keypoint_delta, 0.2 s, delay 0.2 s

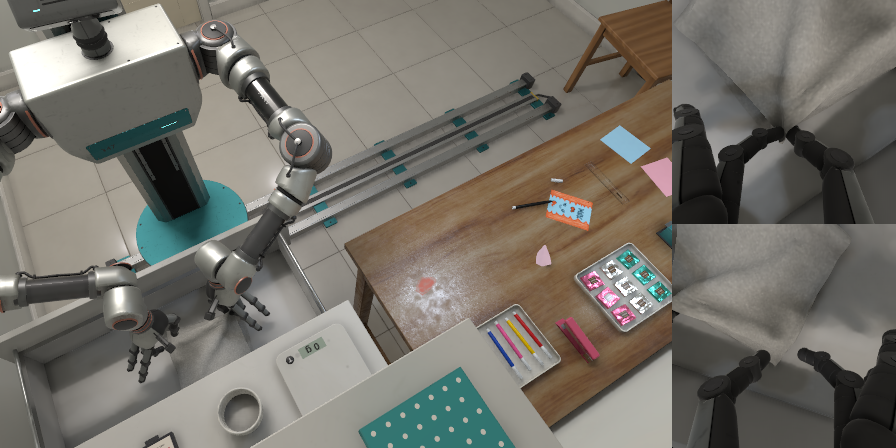R -425 1195 326, 9 100 -2, -56 3 -82, 31, tips 0 -25 145, 23 103 129, 0 23 146, -23 100 131. L -280 1225 415, -2 98 -20, -95 4 31, 0, tips 0 10 145, 23 -96 135, 0 -7 143, -23 -99 132. Base. Camera 1857, 1 87 49, 100 -1 0

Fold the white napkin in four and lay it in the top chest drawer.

R497509512503500497483501515t500500500i500500500m500501500r500503497 L499500500501500500501500500t500496498i500496496m500509496r500501501
